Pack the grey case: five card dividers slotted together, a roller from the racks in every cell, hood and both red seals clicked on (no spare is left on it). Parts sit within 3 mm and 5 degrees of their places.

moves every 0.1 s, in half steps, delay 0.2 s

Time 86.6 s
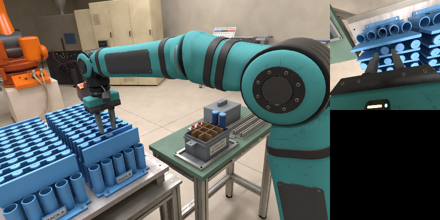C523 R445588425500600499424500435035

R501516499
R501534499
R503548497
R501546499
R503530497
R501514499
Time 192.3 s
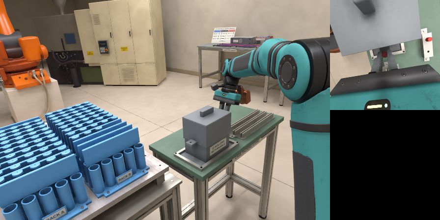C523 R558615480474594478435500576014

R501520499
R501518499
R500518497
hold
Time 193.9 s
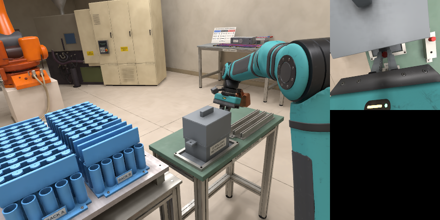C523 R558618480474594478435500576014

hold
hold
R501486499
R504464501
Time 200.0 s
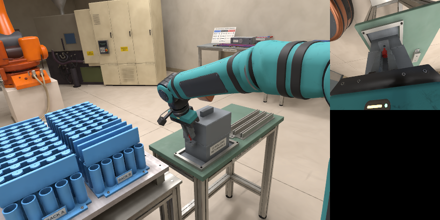C523 R519613447526594523434500575014

R500518497
R500518497
R500520497
R501520499
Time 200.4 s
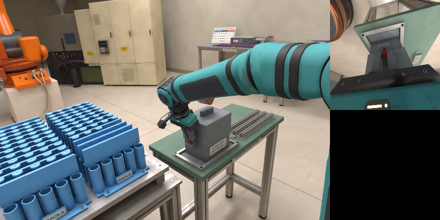C523 R519616447526594523434500575014

R501518499
R501518499
hold
hold
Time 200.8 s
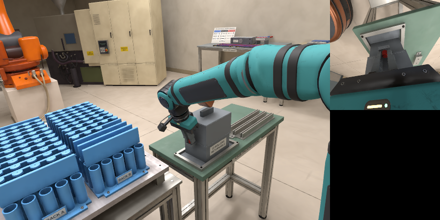C523 R519618447526594523434500575014

R501504499
R501498499
R501496499
hold
hold
R500494497
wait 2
R500494497500500500515
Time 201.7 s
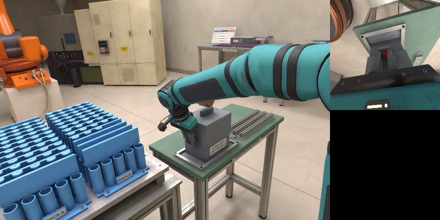C523 R519618447526594523434500575014

hold
hold
R501498499
R500486497
R497464494
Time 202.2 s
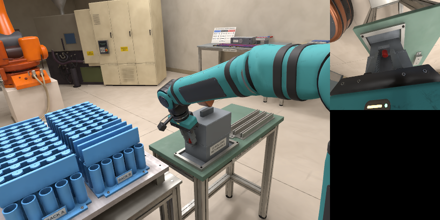C523 R519618447526594523434500575029

R493430490
R490400488
R490380488500500500521
R491368489
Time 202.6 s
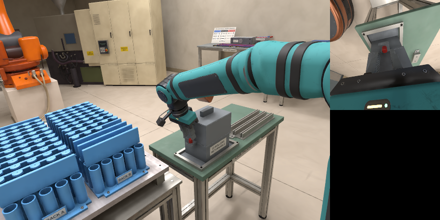C523 R518611446526594523434500575029

R494366492
R494364492
R497378492
R495398493
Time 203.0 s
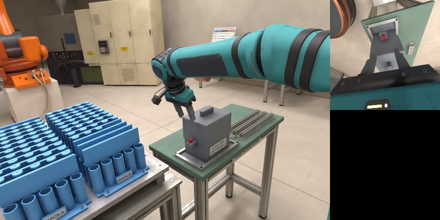C523 R517588444526594523434500575050

R497432494
R498464496
hold
hold
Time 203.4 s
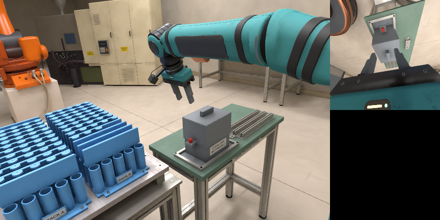C523 R516572444526594523434500575050

hold
hold
hold
hold
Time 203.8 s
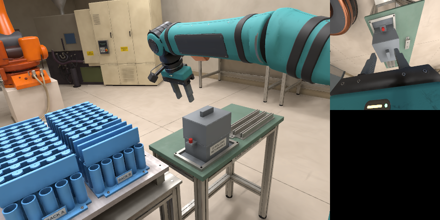C523 R516572444526594523434500575050

hold
hold
hold
hold
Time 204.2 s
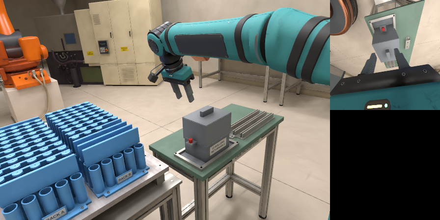C523 R516572444526594522434500575050

done
